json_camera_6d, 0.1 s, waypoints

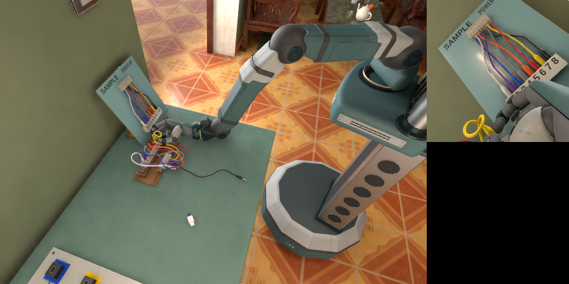R -202 -7 832, -72 56 -41, -69 -57 45, 0, tips 19 35 107, 20 53 109, 7 45 63. Base. Camera 704, 1 -62 -78
{"arm": {"position": [-0.202, -0.007, 0.832], "rotation": [-0.020, -0.605, -0.796, -0.691, -0.567, 0.449], "gripper": 0.000, "thumb": [0.019, 0.035, 0.107], "index": [0.020, 0.053, 0.109], "middle": [0.007, 0.045, 0.063]}, "base": [0.000, 0.000, 0.000]}

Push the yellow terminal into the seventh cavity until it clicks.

{"arm": {"position": [-0.202, -0.008, 0.833], "rotation": [-0.025, -0.604, -0.797, -0.696, -0.561, 0.447], "gripper": 0.000, "thumb": [0.018, 0.034, 0.106], "index": [0.018, 0.058, 0.108], "middle": [0.006, 0.044, 0.071]}, "base": [0.000, 0.000, 0.001]}
